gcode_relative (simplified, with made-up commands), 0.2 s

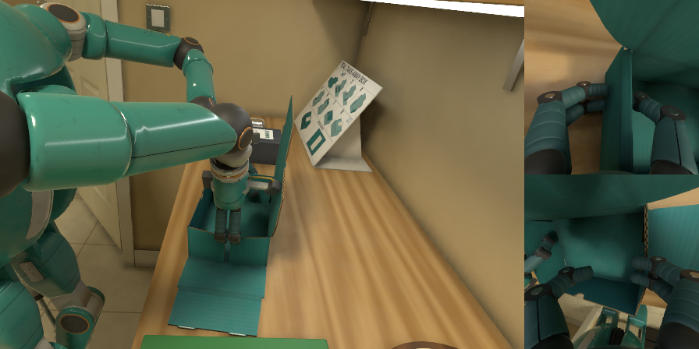R 489 -77 73, 7 38 -92, -2 -92 -38, 47, tips 0 -33 130, 12 32 131, -12 32 131. L 532 109 28, 64 -21 -74, -3 -97 24, 10, tips 0 14 130, 12 -10 129, -12 -14 129. Base. Camera 516 -632 466, 2 89 -46, 99 3 11

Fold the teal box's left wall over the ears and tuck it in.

T1 G91 G1 X0.1 Y-0.1 Z-0.4 A0.0 B0.0 C0.0 S51.6
T1 M100 (index) 0.0 -0.6 -0.9
T2 G91 G1 X0.4 Y0.4 Z0.1 A0.4 B-0.4 C0.2 S0.2
